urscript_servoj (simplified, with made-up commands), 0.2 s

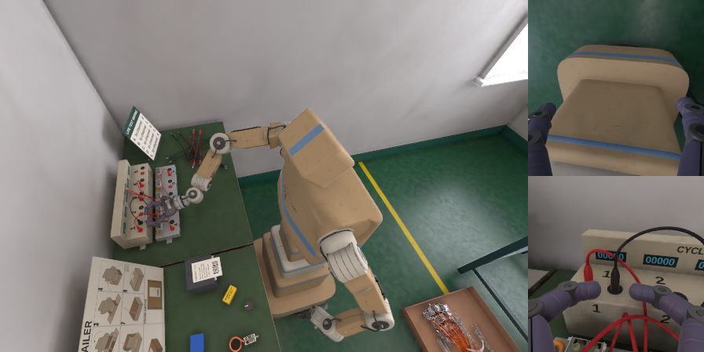R joints 84 19 -131 67 22 -42 -159, 702 -181 908, 97 15 -17, 15 -99 -1, 27, tips 0 -23 131, 0 20 131. L joints -32 28 -7 84 -44 -37 -123, 26 314 501, -13 -23 -96, 99 7 -15, 126, tips 0 75 146, 0 -74 147. Torso joints 447. Base. Camera 348 439 1890, -18 -58 -80, -96 26 2
right: servoj([1.4706, 0.3377, -2.2799, 1.1692, 0.3869, -0.7278, -2.7769])
right: rq_move(201)
right: set_thumb([0.000, -0.023, 0.131])
right: set_index([0.000, 0.020, 0.131])
left: servoj([-0.5587, 0.4949, -0.1296, 1.4731, -0.7728, -0.6448, -2.1382])
left: rq_move(0)
left: set_thumb([0.000, 0.075, 0.146])
left: set_index([0.000, -0.074, 0.147])
set_torso([0.447])
set_base([0.000, 0.000, 0.0000])

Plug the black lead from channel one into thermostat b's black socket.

right: servoj([1.5871, 0.4631, -2.1492, 1.3998, 0.0520, -0.7087, -2.6960])
right: rq_move(211)
right: set_thumb([0.000, -0.019, 0.130])
right: set_index([0.000, 0.019, 0.131])
left: servoj([-0.5585, 0.4950, -0.1299, 1.4732, -0.7730, -0.6458, -2.1379])
set_base([0.000, 0.000, -0.0002])
